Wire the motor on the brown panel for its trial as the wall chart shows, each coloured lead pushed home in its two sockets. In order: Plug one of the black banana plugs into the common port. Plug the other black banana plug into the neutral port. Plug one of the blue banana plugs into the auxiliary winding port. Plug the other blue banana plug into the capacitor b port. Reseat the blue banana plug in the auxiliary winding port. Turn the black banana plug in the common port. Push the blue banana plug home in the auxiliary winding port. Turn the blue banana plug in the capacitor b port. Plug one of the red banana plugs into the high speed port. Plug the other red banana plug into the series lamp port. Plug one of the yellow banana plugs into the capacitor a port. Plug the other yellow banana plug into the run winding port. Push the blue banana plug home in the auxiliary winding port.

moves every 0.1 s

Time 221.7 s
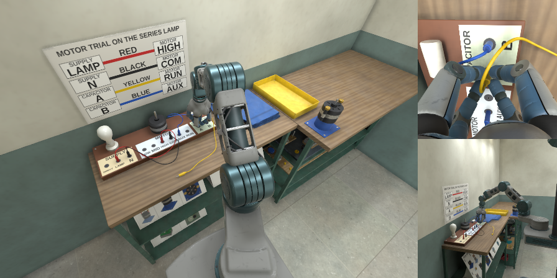C548 R486676436493599511479510403010t500486658i516500657m500515658r485500658e509577368

Rt500501500i496500501m500499500r501500500
Rt500500499i496500500
Rt500502499i499500500m500497499r502500499
Rt500510495i490500494m500486493r514500493
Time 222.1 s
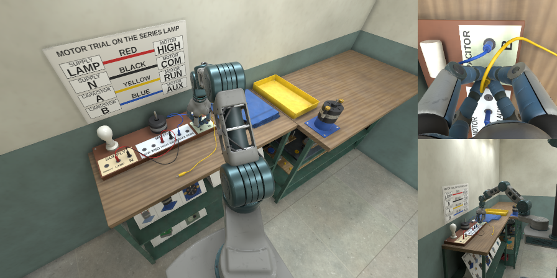C548 R486676436493599511479510403010t500486658i513500658m500515658r485500658e509577368

Rt500516491i480500487m500476486r523500486
Rt500517491i478500486m500475485r524500485
R500501500
R500503500t500516491i478500486m500475484r524500485
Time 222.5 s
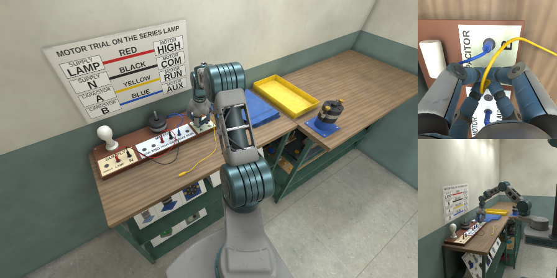C548 R486676436493599511479510403005t500488657i512500657m500513658r487500657e509577368

R500506500
R500508500t500518489i475500483m500472481r527500482
R500509500t500520488i472500481m500469479r530500480
R500510500t500521487i472500480m500468478r531500479
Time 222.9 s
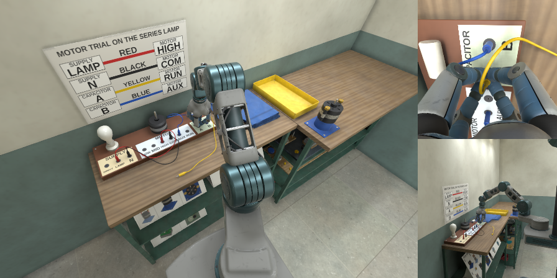C548 R486677436492599512479510403005t500488657i512500656m500512657r488500657e509577369

R500510500
hold
hold
R500504500
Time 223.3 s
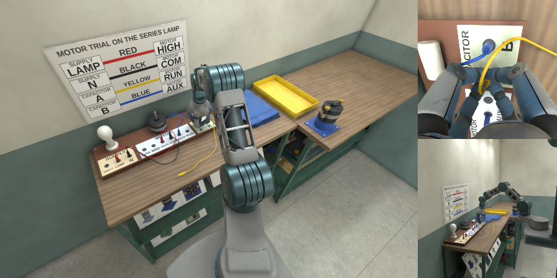C548 R486678436492599512479510403005t500489657i511500656m500512657r488500657e509578369

R500503500t500516491i478500486m500475484r524500485
Rt500505498i492500496m500491496r508500496
Rt500499500i501500500m500501500r499500500
R500503500t500497500i503500500m500503500r497500500
Rt500497499i503500499m500504499r497500499
Ri503500500
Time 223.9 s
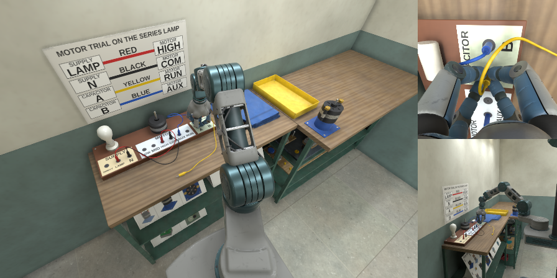C548 R486679436493599511479510403011t500485657i514500656m500515658r485500657e509578369

Ri501500500
Rt500498501i501500501r499500501
Ri501500501r499500501
Ri502500501
Rt500499500r499500500
hold
Rm500501501
R500498500t500495500i505500500m500505500r496500500
